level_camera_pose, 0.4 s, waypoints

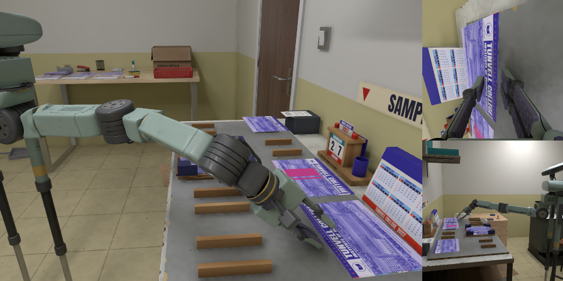R 209 363 462, 76 65 10, -64 76 -9, 30. Base. Camera 1275, 0 36 93, 100 0 0
R552591366576565510436576491030 B500500500

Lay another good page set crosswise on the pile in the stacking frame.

R556591366576564510436577491027 B501500500
